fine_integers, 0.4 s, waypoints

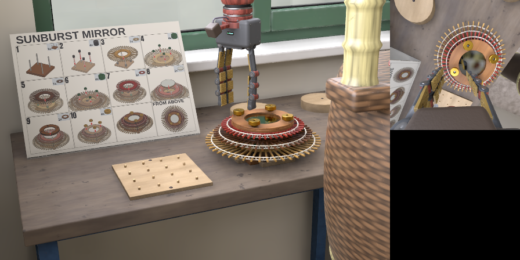R 488 186 124, 0 0 -100, -83 -56 0, 60. Camera -647 569 474, 92 -23 -33, -25 -97 -3
48789,18576,12431,27701,-14750,-3,6005

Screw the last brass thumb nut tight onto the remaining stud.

46870,17549,19677,27699,-14752,-4,6007
